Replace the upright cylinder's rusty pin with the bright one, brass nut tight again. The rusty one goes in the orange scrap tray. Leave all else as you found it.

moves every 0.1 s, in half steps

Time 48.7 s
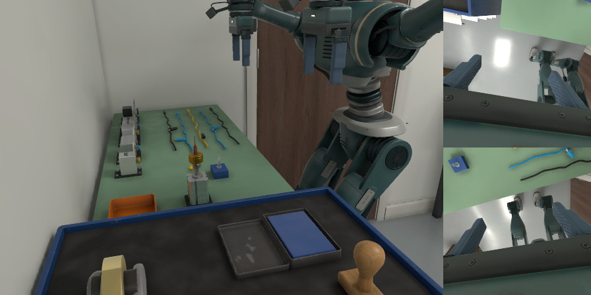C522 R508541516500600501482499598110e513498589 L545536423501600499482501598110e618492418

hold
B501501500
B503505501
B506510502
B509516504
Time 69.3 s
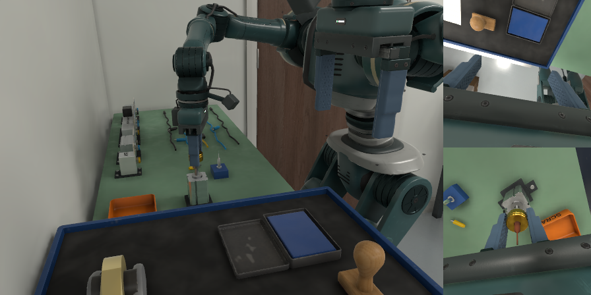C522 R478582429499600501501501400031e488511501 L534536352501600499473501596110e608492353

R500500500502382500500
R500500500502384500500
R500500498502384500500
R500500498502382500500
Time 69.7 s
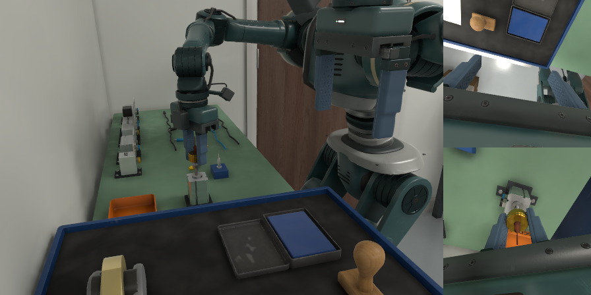C522 R478582429499600501567501426031e487514502 L534536352501600499473501596110e608492353

R500500498502382501500
R500500498500382502500
R500500498500384500500
R501500498500384500500
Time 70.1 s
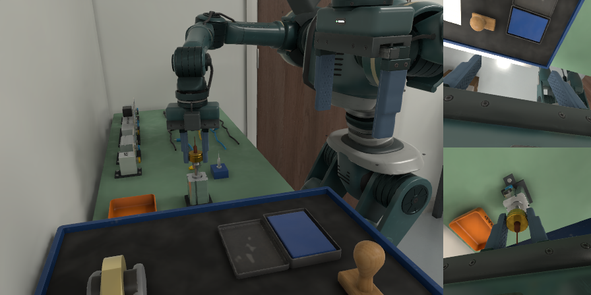C522 R478582429499600501599501511031e487516502 L534536352501600499473501596110e608492353

R501500498500382500500
R501500498500382500500
R501500498502382500500
R502500500502382500500
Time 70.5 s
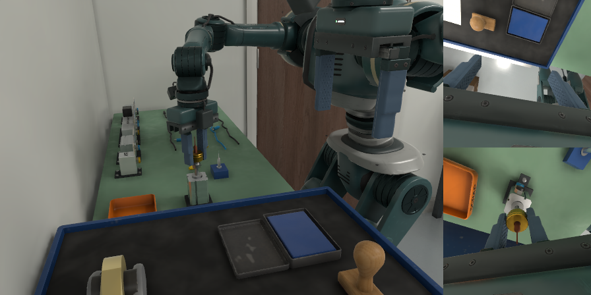C522 R478582429499600501567500575031e487518502 L534536352501600499473501596110e608492353

R502500500500382500500e500498498
R502500500502384500500
R502500500502384500500
R502500500502382500500
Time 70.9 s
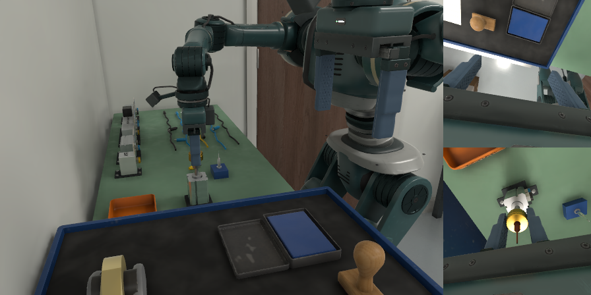C522 R478582429499600501479499598031e487518502 L534536352501600499473501596110e608492353

R502500500502382500500
R502500500502382500500
R502500501502408500500
R502500501502452500500
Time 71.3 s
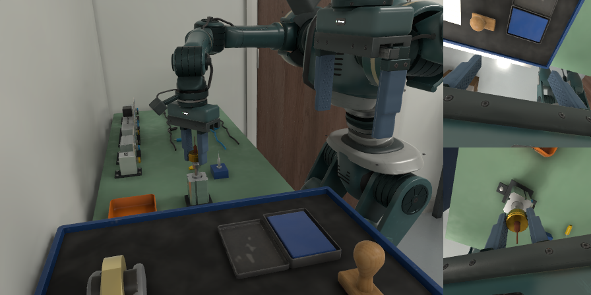C522 R478582429499600500416499555031e486520503 L534536352501600499473501596110e608492353

hold
hold
hold
R502500501502500501510
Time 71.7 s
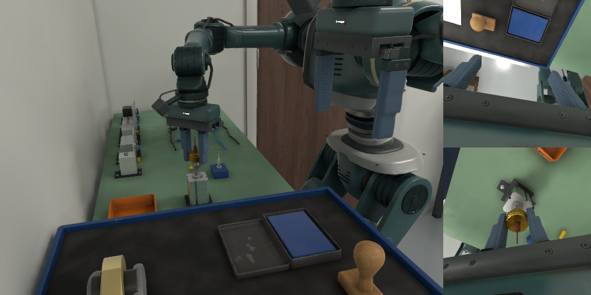C522 R478582429499600501413499549031e486520502 L534536352501600499473501596110e608492353

R502500501502500501508
hold
R498500500
R498500500500526500500
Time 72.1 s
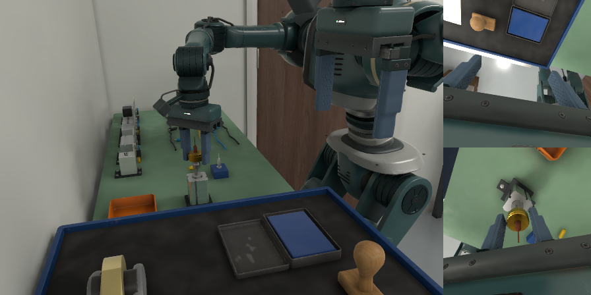C522 R478582429498600501413498549039e487520502 L535536352501600499473501596110e608492353

R500500500498570500500
R500500500498604500500
R500500500500616500500
R500500500500616500500
